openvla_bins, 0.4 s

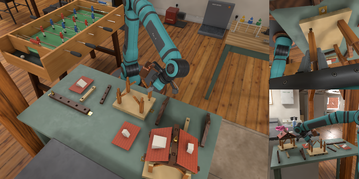R 84 -6 997, -48 40 78, -48 63 -62, 17. Camera 825, 0 -70 -71

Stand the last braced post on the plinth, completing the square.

127 136 135 128 128 128 1
